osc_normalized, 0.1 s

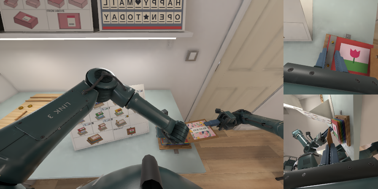R 439 -331 100, -19 97 -15, 2 -15 -99, 2. L 401 -96 65, 49 6 -87, 10 -99 -1, 24. Base. Head 4 39. Camera 115 6 556, 78 5 -63, 7 -100 0

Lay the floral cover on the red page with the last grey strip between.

[0.000, 0.000, 0.000, 0.000, 0.000, 0.000, 0.99, 0.000, 0.000, 0.016, 0.000, 0.000, 0.000, 0.39, 0.000, 0.000, 0.000, 0.000, 0.000]
